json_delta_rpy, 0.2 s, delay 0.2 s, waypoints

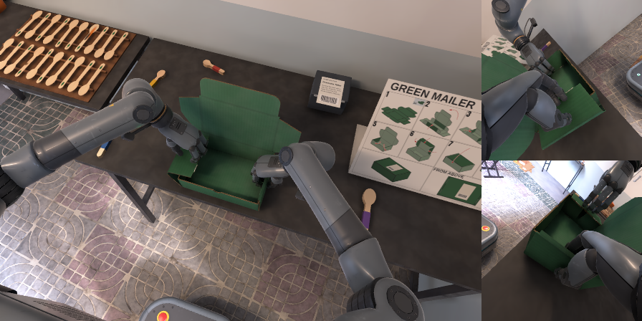R 591 -135 811, 0 -1 -100, 0 100 -1, 3, tips 17 37 121, 24 57 123, 6 57 123, -14 58 120. L 576 99 876, 1 3 -100, 1 100 3, 26, tips 17 -25 123, 25 -68 125, 6 -68 124, -14 -68 121. Base. Camera 210 -183 1659, 45 15 -88, 32 -95 0

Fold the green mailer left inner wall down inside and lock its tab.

{"right": {"position": {"x": -0.1, "y": -0.5, "z": -5.6}, "rotation": {"roll": 0.3, "pitch": 0.3, "yaw": 0.3}, "grip": 0.00, "thumb": {"thumb_x": 4.0, "thumb_y": 25.2, "thumb_z": -11.9}, "index": {"index_x": -1.0, "index_y": -17.8, "index_z": -8.7}, "middle": {"middle_x": 0.0, "middle_y": -8.7, "middle_z": -4.7}, "ring": {"ring_x": 0.0, "ring_y": -4.6, "ring_z": -1.7}}, "left": {"position": {"x": 0.0, "y": 0.0, "z": 20.0}, "rotation": {"roll": 0.0, "pitch": -0.1, "yaw": 0.3}, "thumb": {"thumb_x": 0.3, "thumb_y": 0.2, "thumb_z": -0.4}, "index": {"index_x": -0.3, "index_y": -0.6, "index_z": -0.2}, "middle": {"middle_x": 0.0, "middle_y": -0.1, "middle_z": 0.0}, "ring": {"ring_x": 0.4, "ring_y": 0.0, "ring_z": -0.5}}}
